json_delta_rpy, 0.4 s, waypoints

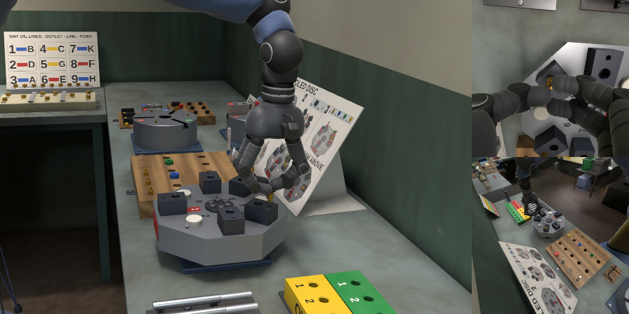R 475 -906 959, -3 2 -100, -92 40 4, 0, tips 0 -10 159, 15 10 161, -15 6 159. Camera -166 -1609 1356, 59 74 -33, 79 -61 3

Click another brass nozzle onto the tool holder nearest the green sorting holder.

{"arm": {"position": {"x": -0.3, "y": 0.9, "z": -3.2}, "rotation": {"roll": -0.3, "pitch": 0.0, "yaw": -0.1}, "thumb": {"thumb_x": 0.0, "thumb_y": 3.5, "thumb_z": -2.0}, "index": {"index_x": 0.0, "index_y": -4.3, "index_z": -2.1}, "middle": {"middle_x": 0.0, "middle_y": 0.1, "middle_z": -0.3}}}
